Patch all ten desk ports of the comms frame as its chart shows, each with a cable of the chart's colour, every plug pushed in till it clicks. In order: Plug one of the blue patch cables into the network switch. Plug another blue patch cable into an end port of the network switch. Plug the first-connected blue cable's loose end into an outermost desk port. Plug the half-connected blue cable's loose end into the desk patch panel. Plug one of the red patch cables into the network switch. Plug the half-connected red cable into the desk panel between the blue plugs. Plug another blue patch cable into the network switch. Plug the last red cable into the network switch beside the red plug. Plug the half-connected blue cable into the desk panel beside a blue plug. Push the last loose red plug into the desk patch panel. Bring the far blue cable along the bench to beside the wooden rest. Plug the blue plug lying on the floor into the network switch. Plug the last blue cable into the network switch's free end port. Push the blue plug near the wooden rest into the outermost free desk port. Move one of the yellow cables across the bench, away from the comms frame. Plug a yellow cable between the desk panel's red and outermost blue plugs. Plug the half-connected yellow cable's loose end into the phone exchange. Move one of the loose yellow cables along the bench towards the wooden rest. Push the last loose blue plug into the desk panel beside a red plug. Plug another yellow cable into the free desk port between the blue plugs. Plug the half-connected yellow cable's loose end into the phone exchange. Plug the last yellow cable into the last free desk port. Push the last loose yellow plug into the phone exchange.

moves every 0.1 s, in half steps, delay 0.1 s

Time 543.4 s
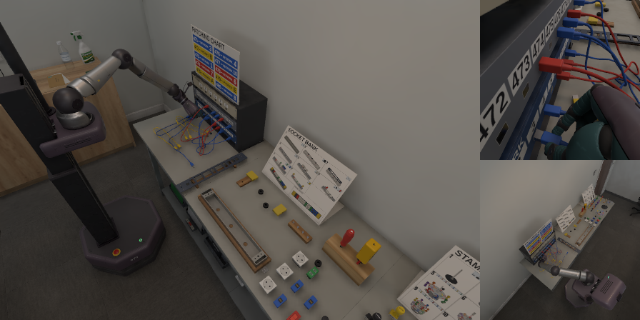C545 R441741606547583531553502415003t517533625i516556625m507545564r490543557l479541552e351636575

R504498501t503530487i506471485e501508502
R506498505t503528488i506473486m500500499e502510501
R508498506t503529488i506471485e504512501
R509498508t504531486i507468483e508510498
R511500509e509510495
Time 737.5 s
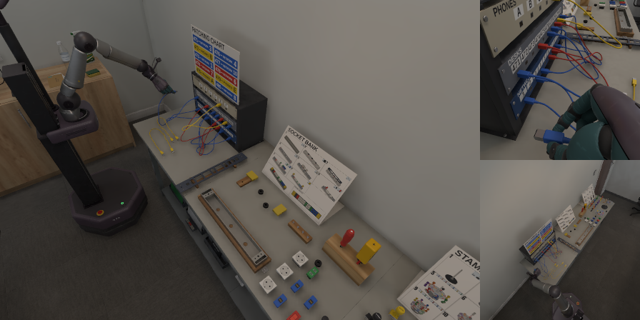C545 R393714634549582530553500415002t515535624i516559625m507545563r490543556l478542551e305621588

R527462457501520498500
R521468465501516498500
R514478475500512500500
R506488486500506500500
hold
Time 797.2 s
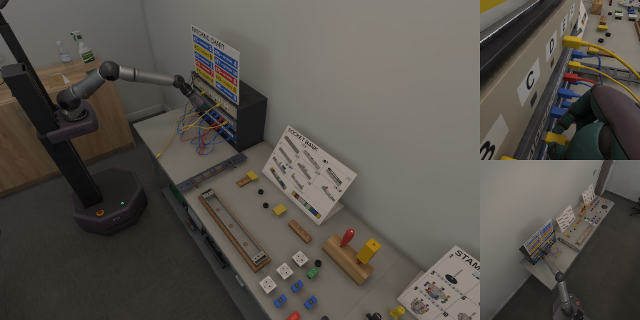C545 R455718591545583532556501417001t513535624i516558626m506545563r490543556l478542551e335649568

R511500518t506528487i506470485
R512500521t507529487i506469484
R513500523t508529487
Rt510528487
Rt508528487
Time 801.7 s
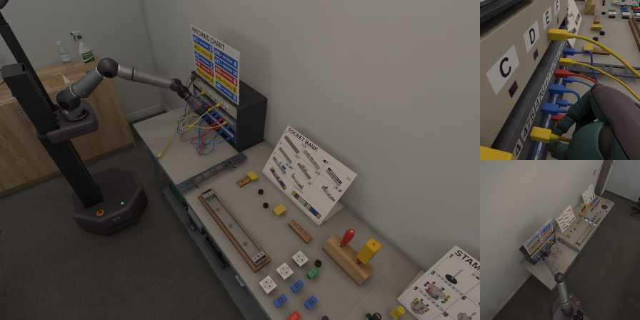C545 R453721589551580531552500415000t514537623i516554625m506544569r490541560l478540554e333646570

R485476490t502488501i499514500m500500502
R467454479500502500500t501496500i500505500m500500502r499501503
R443430469500510500500i499500500r500501501
R427420463499520502500i500498500m500500502
R416424462499530504500t499501500
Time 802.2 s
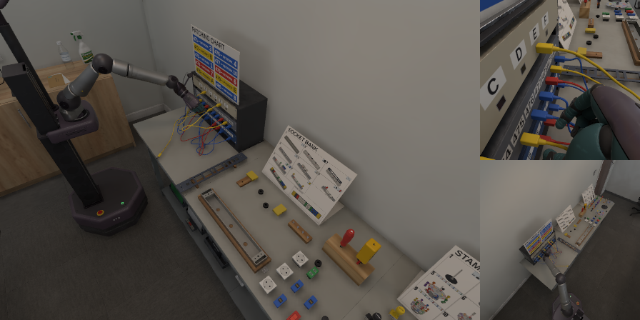C545 R447713585552580530550500413016t516525624i515569625m507544572r490541566l478539560e329640568

R416436462499540504500
R423458464499544504500m500499501
R432474466499548504500
R438490466501548504500
R442498467503548503500
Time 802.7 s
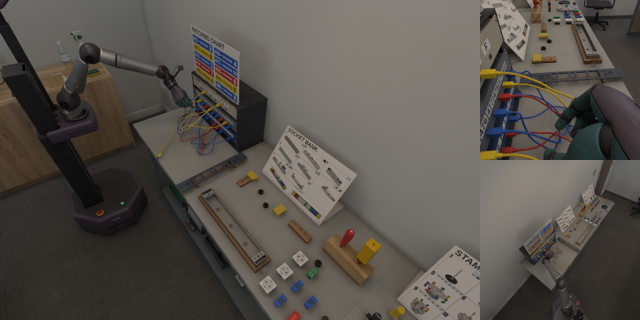C545 R431702577557581513522501402015t515526624i515568625m507543574r490541566l478539560e317628570

R446506466503546503500
R450510465503546503500
R453514466502546501500
R454516465504548501500
R455516467504548501500
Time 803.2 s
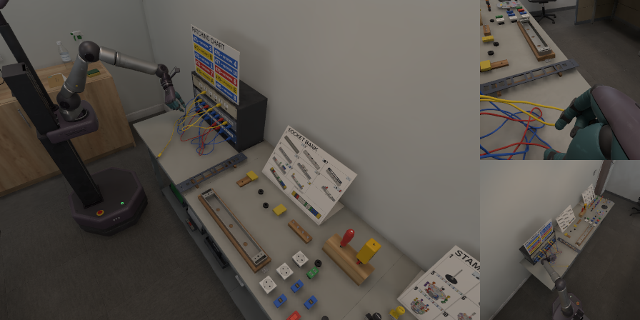C545 R420704569557582495487503401015t515526624i515568625m507543574r490541566l478539560e316627573

R457518467504548501500
R457518467504546501500
R456518465502546499500
R456518465502546499500
R456520465504546499500e515514508
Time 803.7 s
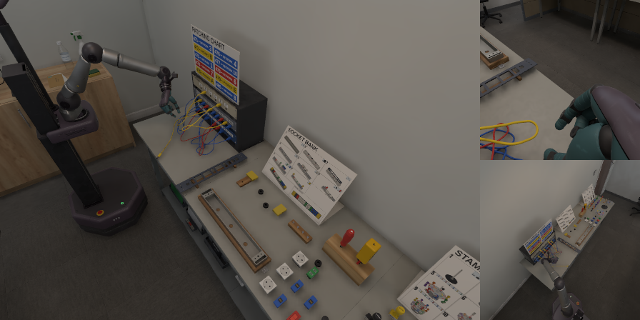C545 R411708561553582478454506411015t515526624i515568625m507543574r490541566l478539560e318629574

R459520466504546499500
R459522466504546499500
R459526468504546499500
R459528466503546497500
R461532466503546497500
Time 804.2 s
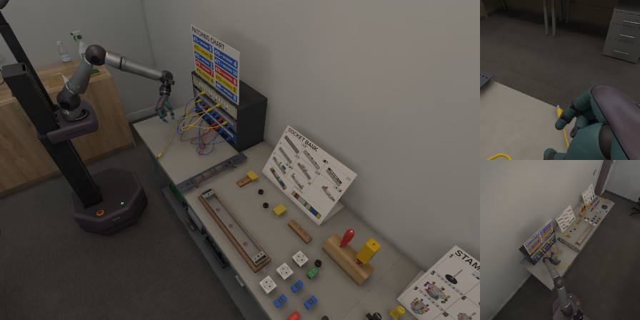C545 R402713553543582464427509432015t515526624i515568625m507543574r490541566l478539560e321631574

R461534466503546497500
R463538467503546497500
R463544467503546497500
R464550469501546496500
R464554469501546496500
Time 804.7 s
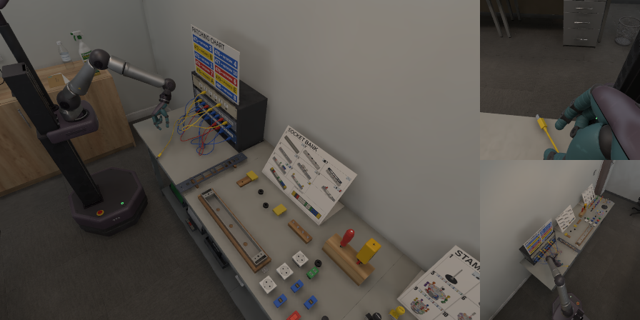C545 R394722546531582453409512461015t515526624i515568625m507543574r491541566l478539560e325636572

R466556470501546496500
R468558470503544495500
R471556471501540496500
R476556474501536496500e521532471
R481556472501528496500e522536462
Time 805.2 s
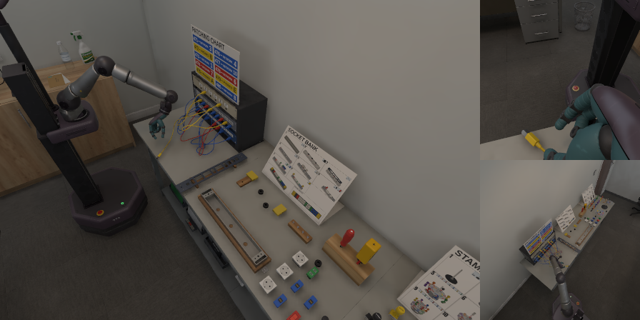C545 R387734539517582445402516493015t515526624i515568625m507543574r490541566l478539560e331642567

R488556472501518498500e520536463
R495550474499510498500
R499540482
R501524489
hold
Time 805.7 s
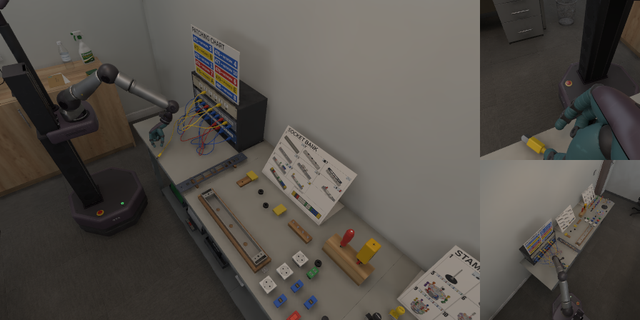C545 R385745534512581443402517504015t515526624i515568625m507543574r490541566l478539560e335649561

hold
hold
R500508487500502506500
R505518476497506511500
R508528464494510516500
R511530466494510514500
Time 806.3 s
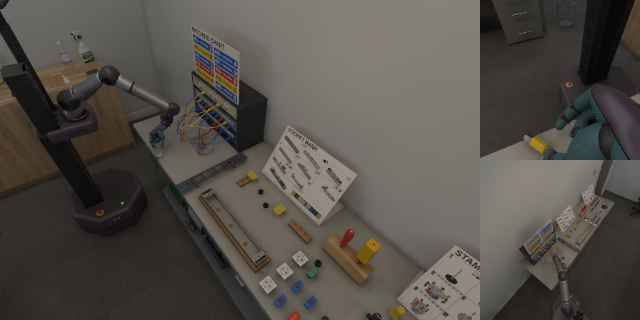C545 R385747532509582443401514505015t515526624i515568625m507543574r491541566l478539560e337653560

R512526471495508512500
R513520482
R515512487
R517504493
R517500493
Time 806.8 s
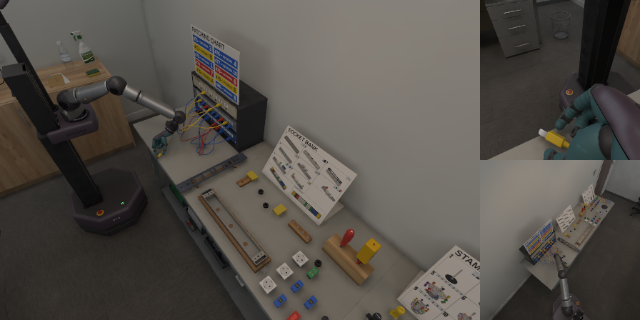C545 R388753526499580440401507510015t515526624i515568625m507543574r490541566l478539560e342665559

R515498496
R510498497
R504498499
hold
hold
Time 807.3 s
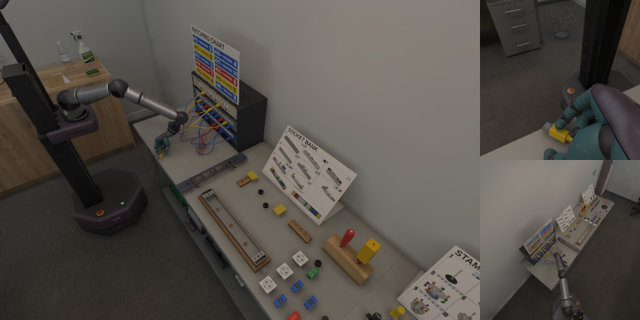C545 R391753525499580440401507510015t515526624i515568625m507543574r490541566l478539560e343669559

R498492501t500504500i500495500
R496488501
R490486503499500490500t500504500
R482490503499500482500i500497499
R474490505498500473500t501507498i501493498m500500498r500500498l501500498
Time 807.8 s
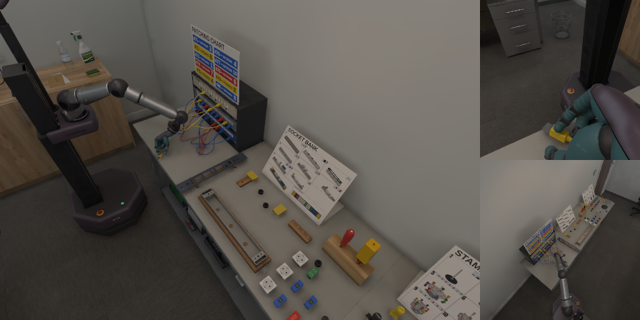C545 R391751525500580440401508510009t515530624i515563625m507543574r490541566l478539560e343667559

R474492505498500473500t500501500i500498500m499500500r499500500l501500500e467432480
R481494506498500480500t500505499i500495499m500500499r500500499l500500499e475454480
Rt500509497i501491497m500500497r500500497l500500498
Rt500498501i500503501m500500501r500500501l500500501
Ri499507502
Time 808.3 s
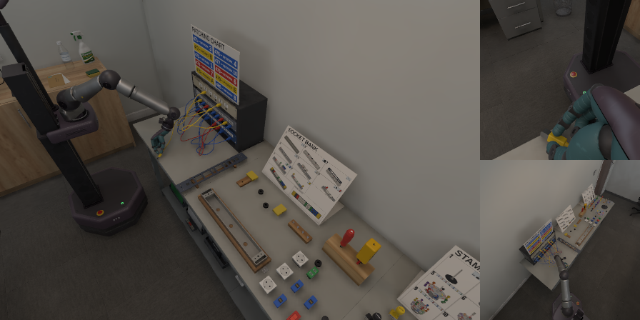C545 R388750526513578439403524510000t515537623i516555623m506543572r490541564l479539558e337655556

hold
hold
hold
hold
R480504504499500490500
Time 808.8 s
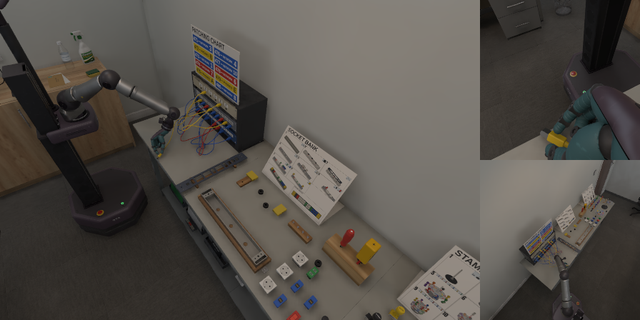C545 R388750526513578439403524510006t515532625i516561625m506543574r490541566l479539560e337655556

R464512506499500482500
R451516512497502476500
R453518512498502480500
R469516509499500484500
R487514504
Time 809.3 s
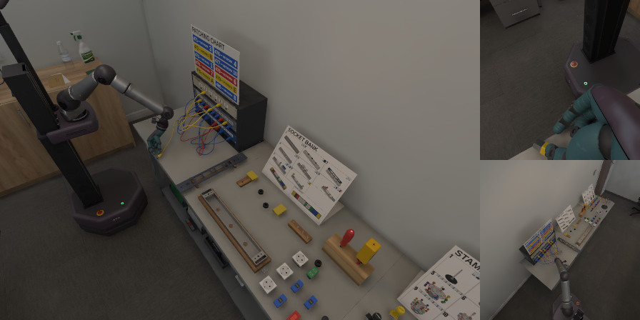C545 R382753527521575438407535510006t515532625i516561625m506543574r490541566l479539560e333647556

R504510499501500496500
R513504496
R519500492
R519498492
R519500492t499500500
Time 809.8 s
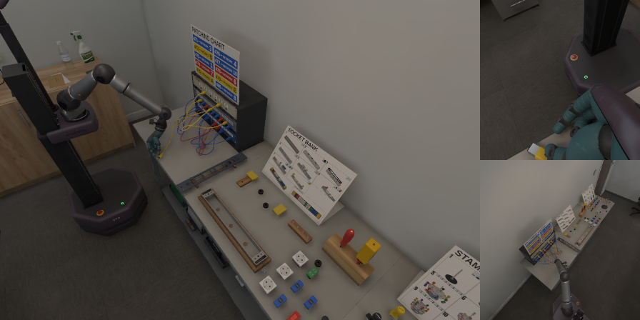C545 R382755527525574438408539510006t516532625i516561625m506543574r490541566l479539560e333647556

R521498494
R519500494501500502500
R517500495499500504500
R513500496501500512500
R512500497501500518500
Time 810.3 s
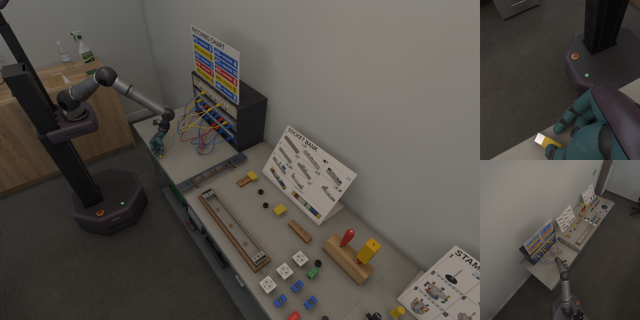C545 R387755526523575438408537510006t515532625i516561625m506543574r490541566l479539560e335651555

R510502497503500526500
R508502498503498530500
R506502498503498532500
R506502498503498530500
R502502499502500522500i499502501
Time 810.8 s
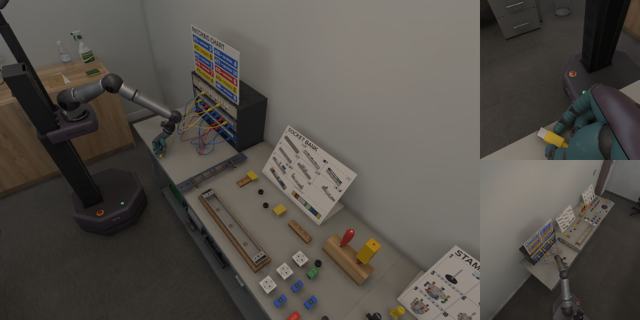C545 R389755525510579440402519510006t515531625i516561625m506543574r490541566l479539560e340661555

hold
R498500499
hold
Ri499503500
hold
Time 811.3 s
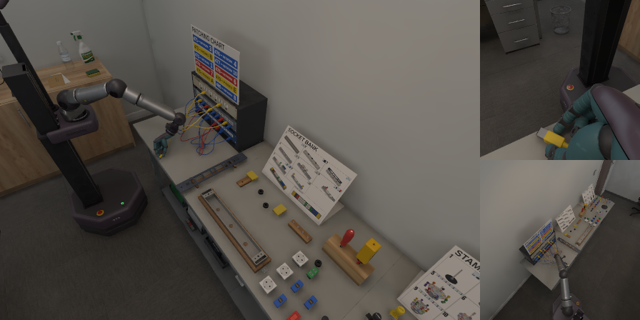C545 R389756525502580441401510510006t515531625i515561626m506543574r490541566l479539560e342667556

Ri499503500
hold
R498500501i499504501
hold
hold
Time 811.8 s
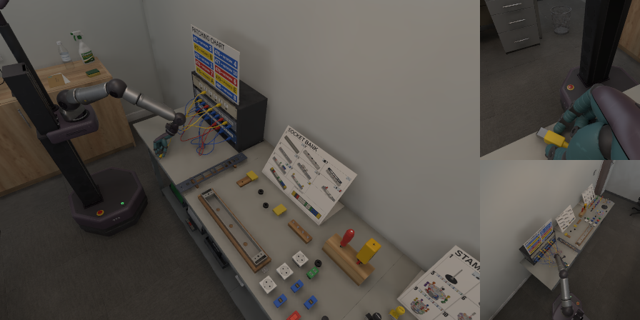C545 R389756525502580440401510510006t515532625i515561625m506543574r490541566l479539560e342667556

R500502500499500511500
R502502501500502521500i499504501
R502504501500502521500
hold
R498502501499500504500
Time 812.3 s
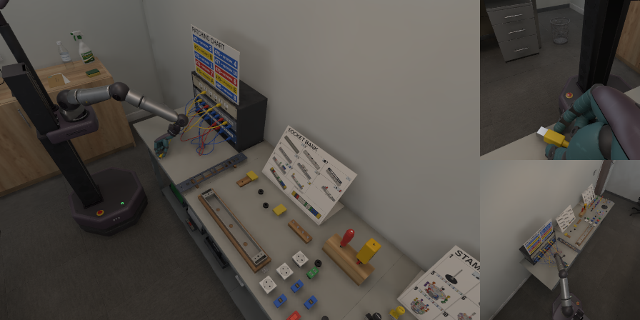C545 R389756525494580440401501511007t515532625i515563626m506543574r490541566l479539560e344673557

hold
hold
Rt499506500i501495500
Ri501493500
Rt499506500i501492500
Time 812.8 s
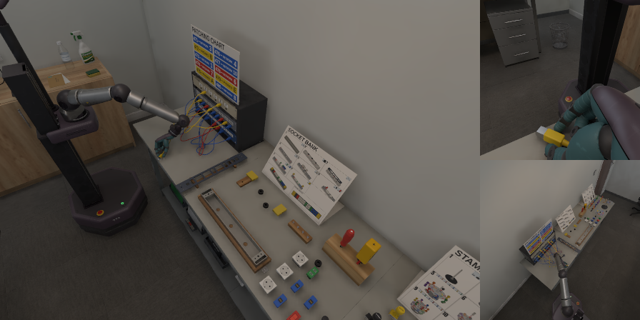C545 R389756525493580440401499511006t516532625i515563626m506543574r490541566l479539560e345674557

Rt499504498i500495498
Rt500510496i502490496m500500498r500500498l500500498
R498502499t500516494i502485494m500500497r500500497l501500497
Rt500518494i502485494m500500497r500500497
Rt500516495m500500497r500500497l501501497
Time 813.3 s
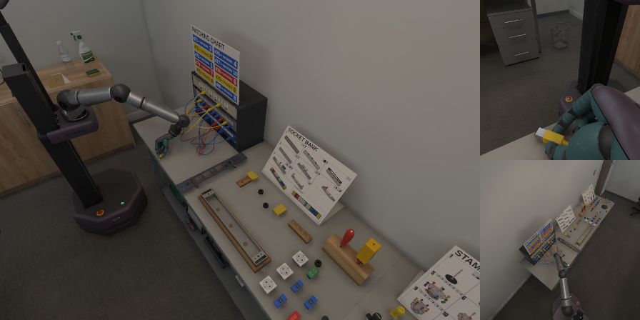C545 R389756525493580440401499511002t516535624i516559626m506543573r490541564l479539558e345674557

Rm500500497r500500497
Rm500500497r500500497l500500498
Rm500500497r500500497l500500498
hold
R498498499m500500497r500501497l500501498
R498484499
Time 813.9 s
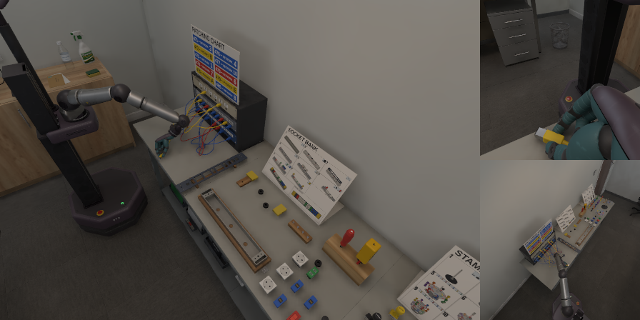C545 R389756525493580440401499511001t516535625i516558625m506544567r490540559l479540554e345674557

R498464499500498500500m500500497l500501498
R496434501499490498500t501512496i502490497m500500497r499501498
R497414503501480496500t502508498i501494499m500501498l500501499
R495402506500470494500r500501500
R495400506500462494500i501493498m500500501l500500501
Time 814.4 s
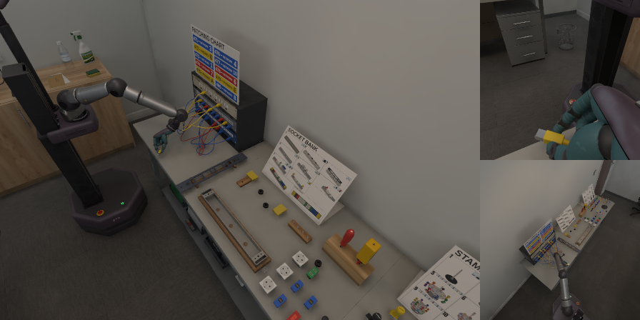C545 R389745525498580440400500504002t515535624i516560626m507544563r490542556l478542551e342666557

R496402509500458494500
R497406511500456494500e444400523
R497414518501456496500
R497422520499456496500
R497430526499456498500
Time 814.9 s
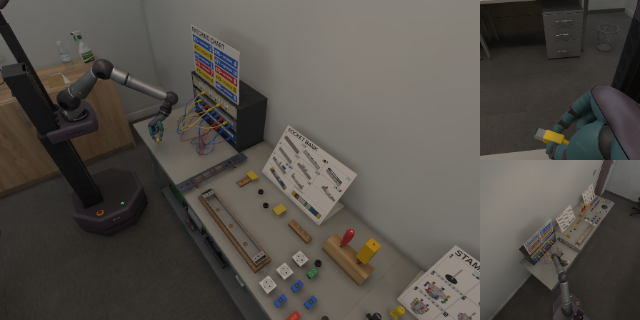C545 R390724528522580444405505469002t515535625i516560626m507544564r490542557l478541552e328640562

R498436528500456500500
R497442532498456501500
R497446534498456501500
R498448536498456501500
R498450536499456502500
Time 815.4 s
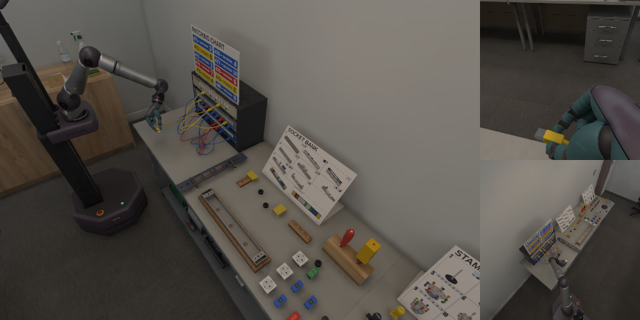C545 R391712535538579452418505442002t515535625i516560626m507544564r490542557l478541552e319630564

R496452537499456502500
R499454538499456502500
R499454540498456501500
R501456539498456501500
R502456541496456501500
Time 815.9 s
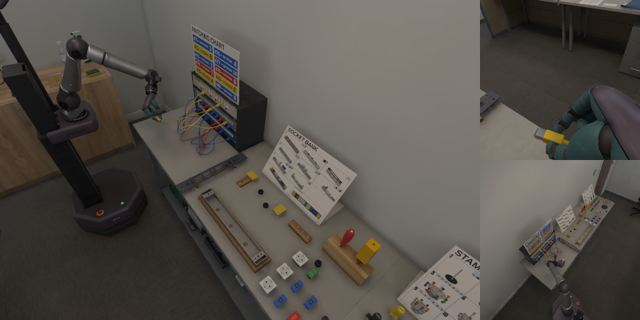C545 R391702543551579466442503419002t515535625i516560626m507544564r490542557l478541552e307620566

R504458543496456501500
R508462548498456501500
R513466550498456501500t503508498m500500501r500500501
R515470552500456500500
R519472557498454501500
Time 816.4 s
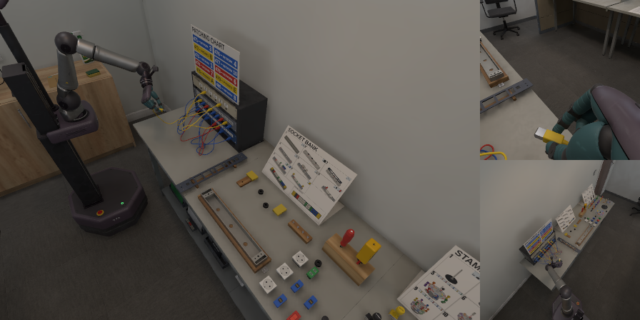C545 R394694554558579483471500404002t517535625i516560626m507544565r490542557l478541552e296615567

R524476562500454500500
R528482567500454500500
R533486571500456500500
R536488573500456500500
R537488577500456500500t500508498l501500500
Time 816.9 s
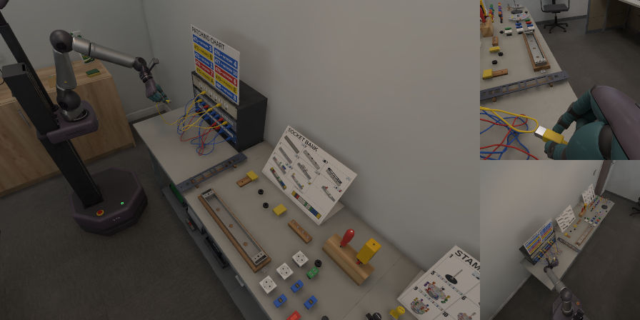C545 R400690569561580503504500400002t517535625i516560626m507544565r490542558l478541552e291613567

R537488577502456499500
R541490577502456499500t500509497i501492497
R547492582502456499500
R554500586500458500500t501508498i501493498m500500499r500500499
R563506588500464500500t501509497i501491497
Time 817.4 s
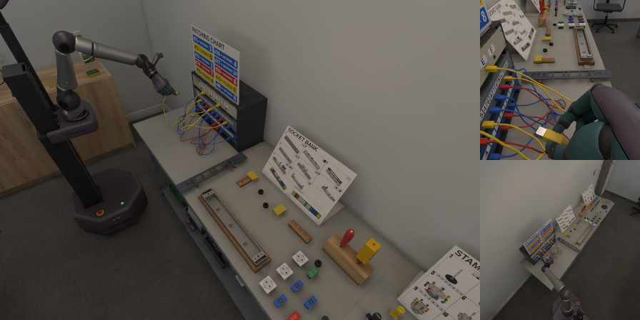C545 R409688587556580522536500407002t516535625i516560626m507544565r490542558l479541552e293614567

R568516584498474501500t501511497i501489497m500501499l500500499
R570522575499486502500t501512496i502488496m500501499r499501499
R564526563t501514495i502486495
R557526554t502512496i502488496m500500499
R550522542500500500500t501507498i501493498
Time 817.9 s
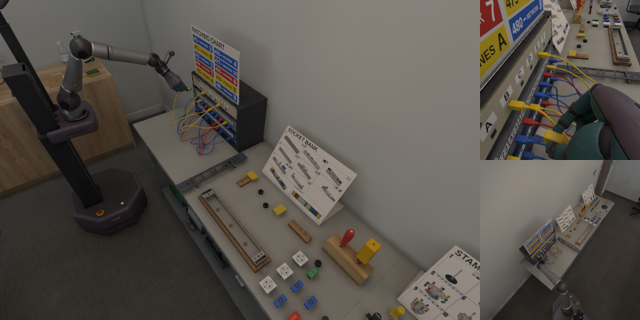C545 R424693604551581529550500413002t516535624i516559626m507545563r490543557l478541551e308621570

R541518534
R532514524m500500501
R524510518r500499501l500500501
R513504509
R505502503
